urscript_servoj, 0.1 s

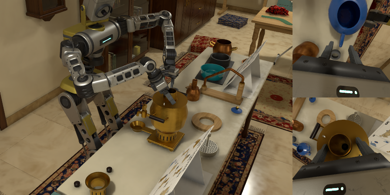R joints 79 41 -70 97 -106 70 15, 557 -110 266, 44 37 -82, 64 -77 0, 88. L joints 100 58 -124 115 -96 65 -31, 378 258 94, -1 1 -100, -100 -2 1, 48. Torso joints 405. Base. Camera 1059 -1326 1056, -39 76 -52, 87 49 5
servoj([1.3840, 0.7104, -1.2265, 1.6953, -1.8423, 1.2155, 0.2653]) # right
rq_move(52) # right
servoj([1.7436, 1.0063, -2.1636, 2.0101, -1.6787, 1.1365, -0.5490]) # left
rq_move(144) # left
set_torso([0.405])
set_base([0.000, 0.000, 0.0000])

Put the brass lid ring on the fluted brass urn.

servoj([1.4222, 0.7238, -1.2048, 1.7145, -1.8067, 1.2640, 0.2691]) # right
rq_move(51) # right
servoj([1.7447, 1.0068, -2.1635, 2.0117, -1.6789, 1.1373, -0.5480]) # left
set_base([0.000, 0.000, 0.0001])
